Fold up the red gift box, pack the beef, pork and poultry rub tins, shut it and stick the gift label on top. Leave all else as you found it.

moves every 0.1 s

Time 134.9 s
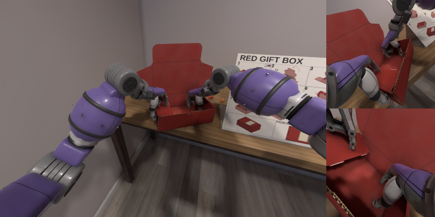C534 R538583370500600500453500588033t515514624i515579625m506543574r490540566e586540285 L499572351514599509451515414051t515498624i516408626m506456574r490460566e436575289 E506534

L500502502t500500501
Rt501500501i500501501
hold
L501503502498501504500i499507500
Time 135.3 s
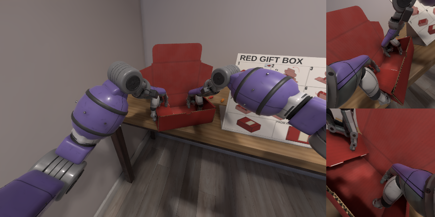C534 R538583370500600500453500588032t515514625i515579625m506543574r490540566e586540285 L499572351513599508451513414052t515499625i515408625m506456574r490460566e437575290 E506534

Rt501499500i500502500 L503506504493502510500t500501500
L505507504490504512500i500508501
Ri500503500 L505507502491507510500i501508501
L503505501494509507500
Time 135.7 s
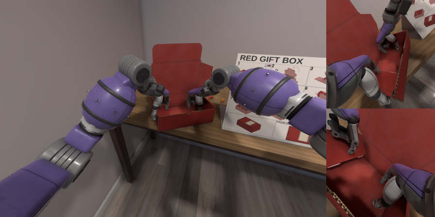C534 R538583370500600500453500588033t515514624i515579625m506543574r490540566e586540285 L500574352499600497445497416051t514501624i515413625m506456574r490460566e441569294 E506534

L502504500496509504500
Ri500504500 L501504500496508503500t501500500
L501504500496508503500i500504500
L501504500496510503500i500504500
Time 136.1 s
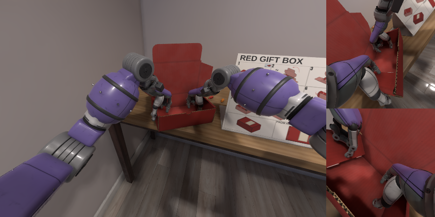C534 R538583370500600500453499588033t515514624i515580625m506543574r490540566e586540284 L500575351492599492435489424050t515501624i515416626m506456574r490460566e443566296 E506534

L502503498497514503500i500504500
L502503498497517503500i500501500
Rt501499500 L502503497497519503500t500492501i501507500m500500499r500500499
L501503497497519503500m500500498r500500498
